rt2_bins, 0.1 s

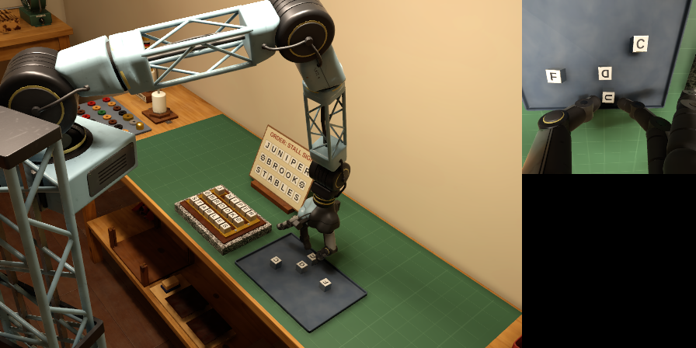R 557 -415 61, 2 4 -100, 45 89 5, 29, tips 0 -27 176, 30 121 160, 0 25 178, -30 123 159. Camera -579 -743 1094, 76 34 -56, 44 -90 5

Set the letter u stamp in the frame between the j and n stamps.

0 128 128 122 128 128 128 207 128 128 128 128 128 128 128 128 128 128 128 128
